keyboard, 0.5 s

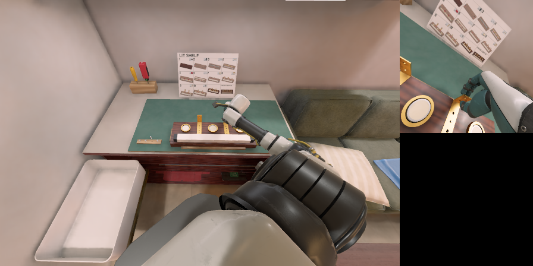R 157 614 593, -3 100 2, 6 -2 100, 14, tips 14 31 124, 24 60 125, 7 61 125, -10 42 57, -22 40 53. Base. Head -38 52. Camera 711, 0 79 61, 100 0 0

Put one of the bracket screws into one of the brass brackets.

> r18 w1 x1 thumb 1 1 1 index 0 -3 0 ring 0 0 3 little 1 -1 5
